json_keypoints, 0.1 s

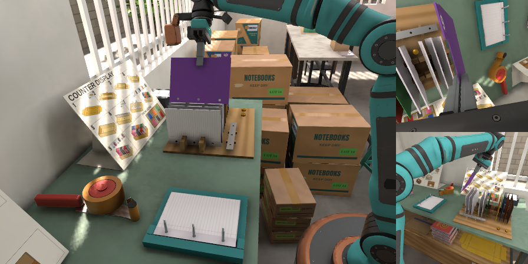R 594 -370 1134, 14 44 -89, 26 85 46, 1. Base. Camera 669 472 1369, -5 -86 -51, -99 9 -5
{"arm": {"points": [577.3, -422.1, 1240.6, 591.1, -378.4, 1129.2, 596.6, -360.7, 1138.8]}, "base": [0.0, 0.0, 0.000]}

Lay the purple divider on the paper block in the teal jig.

{"arm": {"points": [578.3, -363.6, 1210.8, 599.7, -299.5, 1111.1, 604.4, -284.7, 1123.7]}}
